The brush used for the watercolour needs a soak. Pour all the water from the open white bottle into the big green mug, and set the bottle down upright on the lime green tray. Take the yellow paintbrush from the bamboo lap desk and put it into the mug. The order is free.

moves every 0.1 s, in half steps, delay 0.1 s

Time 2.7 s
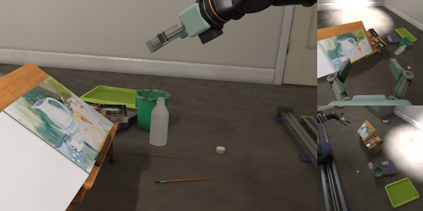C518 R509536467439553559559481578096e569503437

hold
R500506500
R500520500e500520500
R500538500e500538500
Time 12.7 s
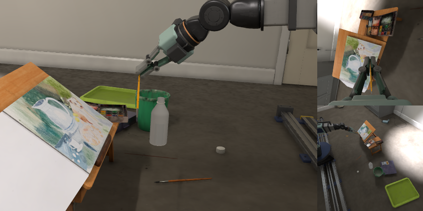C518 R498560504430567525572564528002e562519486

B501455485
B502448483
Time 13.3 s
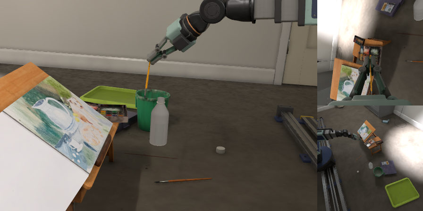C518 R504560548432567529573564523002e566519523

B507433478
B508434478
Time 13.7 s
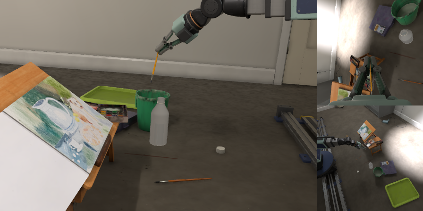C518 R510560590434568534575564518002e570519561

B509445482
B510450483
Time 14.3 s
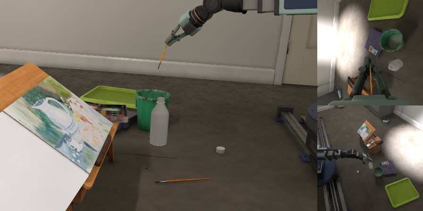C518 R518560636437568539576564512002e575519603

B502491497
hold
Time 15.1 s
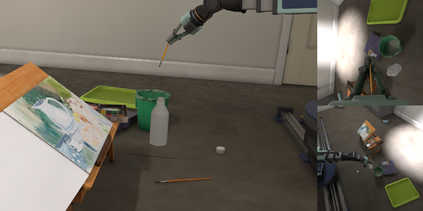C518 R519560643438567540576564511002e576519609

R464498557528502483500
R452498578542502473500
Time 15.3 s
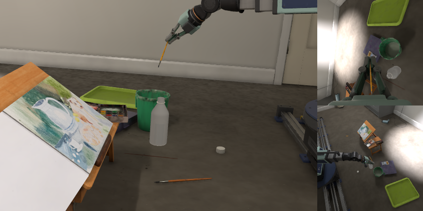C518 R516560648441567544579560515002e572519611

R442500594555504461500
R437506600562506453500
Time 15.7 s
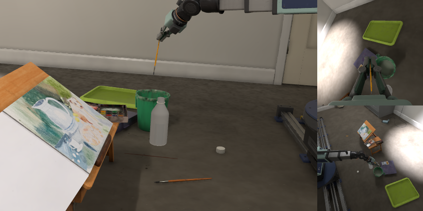C518 R508561662456563564589536527002e558521614

R463590561550508452500
R482626532535506464500
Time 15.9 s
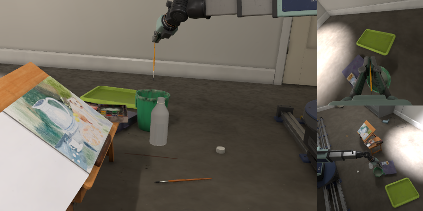C518 R503566669467557575594516529002e547527616

R494650511520504480500
R499658502
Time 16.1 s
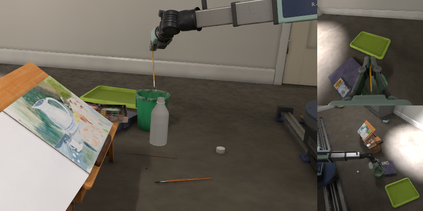C518 R502577672474553581596503529002e540537616

R502652501
R503640499
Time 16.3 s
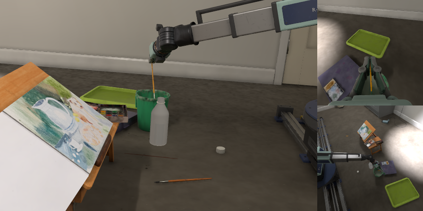C518 R502590672476551582596501528002e538550615

R501616498
R501592498
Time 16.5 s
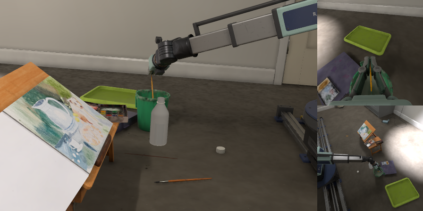C518 R502604672476551582596501528002e537565616

R500570500
R500552500499500497520
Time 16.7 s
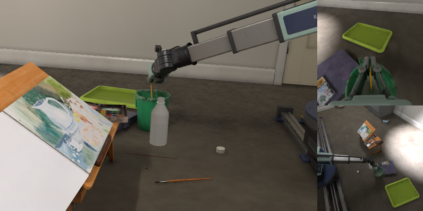C518 R502611672476551582596501528002e537571616

R500532500
hold
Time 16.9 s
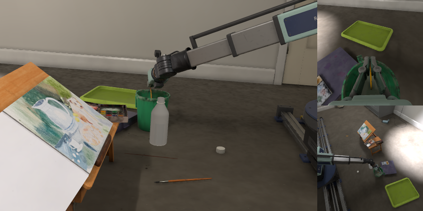C518 R502614672476552582596500528014e536574616

R503506499500500500500
hold
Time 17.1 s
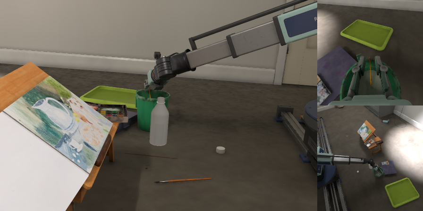C518 R502614672476552582596500528026e536574616

hold
R500500500
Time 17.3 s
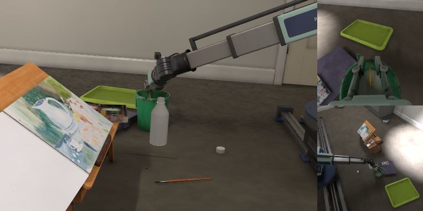C518 R502615671476552582596500528026e536575616

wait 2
R501486492
R504470482499502502500
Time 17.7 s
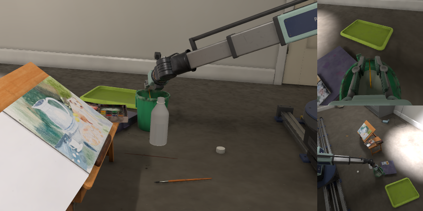C518 R502615671476552582596500528026e537575616

R511448464495508513500
R516436446490518528503
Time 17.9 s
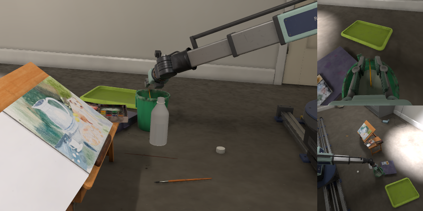C518 R503611669476552582596502527026e537571613

R521430427481530551500
R523432415475542568513
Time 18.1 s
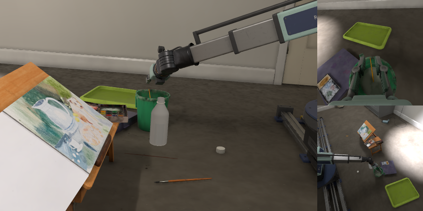C518 R504606665476552582597510522028e538568611

R526442407471552579500
R526452407469556584510
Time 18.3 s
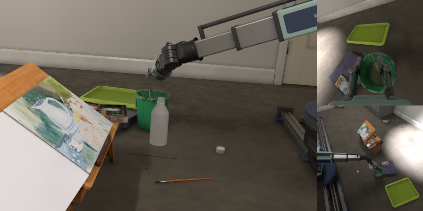C518 R506599655475554581593537503039e542559602

R526464407468558586500
R524474411468560586509
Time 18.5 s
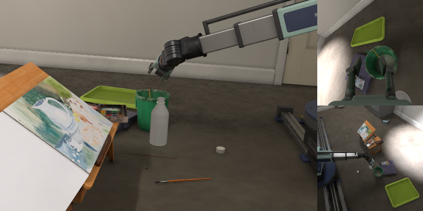C518 R508596649475554580584554489049e544557599

R522480412465562587500
R522484412465562587508
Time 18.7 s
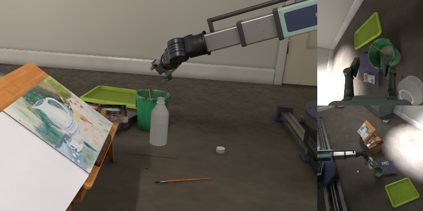C518 R510594642475555579564571471057e546554592

R523488415466564586500
R523492415466564586509
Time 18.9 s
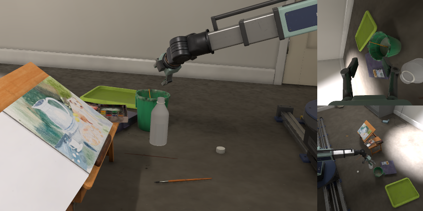C518 R512593634475557578538580454065e548552586

R523496415466564586500
R524500413466564586509
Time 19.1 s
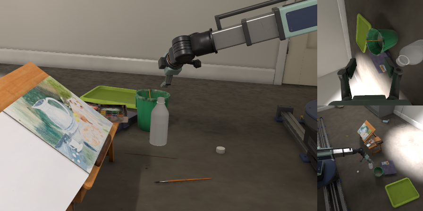C518 R514592627475558577508581442074e550551580

R523504410465566583500
R523510408465566583511
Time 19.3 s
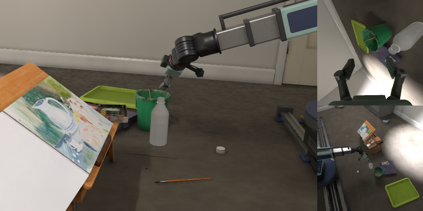C518 R516592620475559576477573436082e553550575

R524518407466568581500
R524530407466568581505
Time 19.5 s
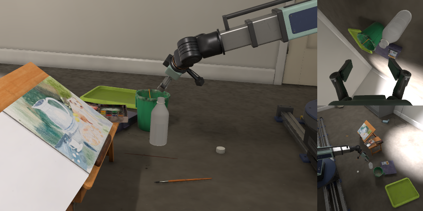C518 R518594610475561575442553438093e556550566

R520556416466566579500
R514580435468562574500
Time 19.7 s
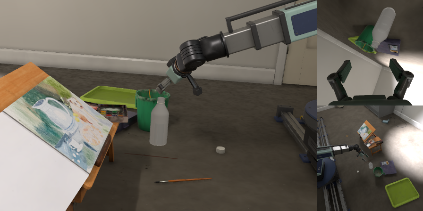C518 R520597602475562574421531447096e557552560

R504596467475550557500
R495600496482534538500
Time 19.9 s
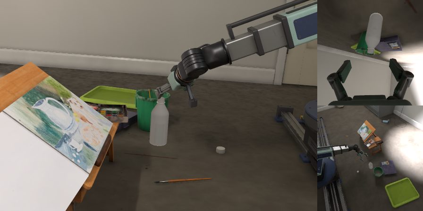C518 R521605598475563573409510460096e558558557

R491582514490520522500
R491560518
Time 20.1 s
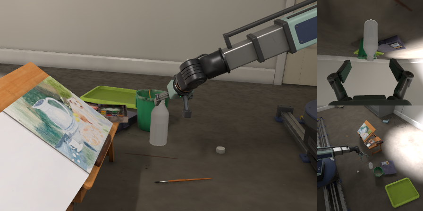C518 R520613599475564573406502466096e556565558

R495534513
hold
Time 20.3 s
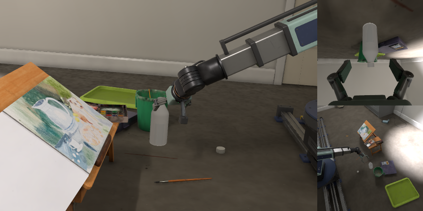C518 R519616600475564573405500468096e556567559

hold
hold
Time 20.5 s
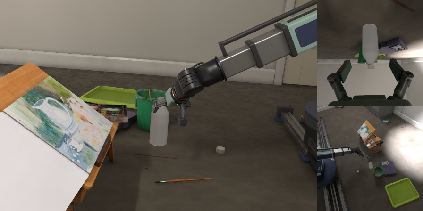C518 R519617601475564573405500468096e555569559

hold
R496508511
R491518524
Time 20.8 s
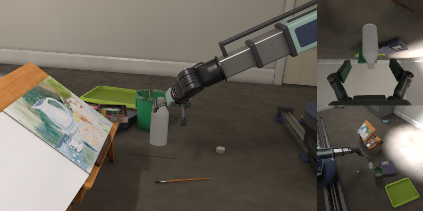C518 R519617601475564573405500468096e555569560

R484534543
R479546556
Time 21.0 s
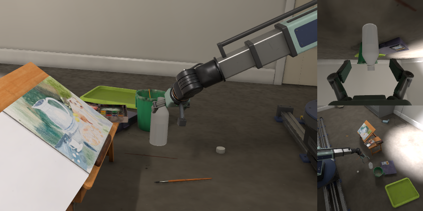C518 R518620604475564573405500468096e554571562

R476554566
R476556566
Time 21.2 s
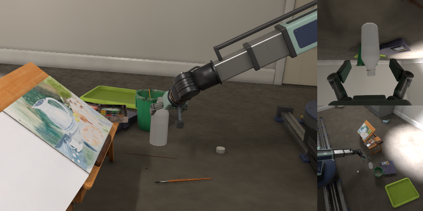C518 R516623608475564573405500468096e553573564

R480552561
R484546549
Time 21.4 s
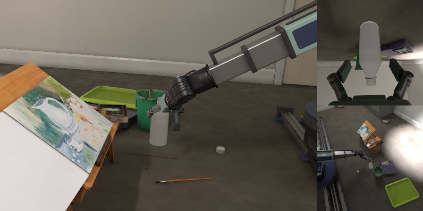C518 R514629615475564573405500468096e549579571

R485536539
R489528530
